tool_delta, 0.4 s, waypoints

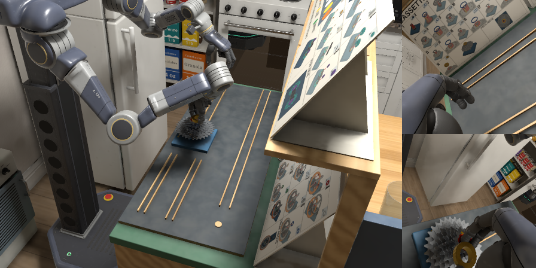R 8 767 1100, -1 100 -1, -35 0 94, 32, tips 15 23 124, 24 70 125, 7 70 125, -10 42 56, -22 42 51. L 87 743 1408, 0 100 0, -95 0 30, 53, tips 15 -13 125, 23 -81 126, 6 -81 125, -10 -40 66, -21 -39 59. Base. Camera 899, 2 61 80, 100 -3 0

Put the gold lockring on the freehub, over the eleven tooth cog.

R493538511500500481485t501516496i499491498m500492498r500500500l500500500 L500500500500500500501t500500500i500500500m500501500r500500500l499500500 B500500500
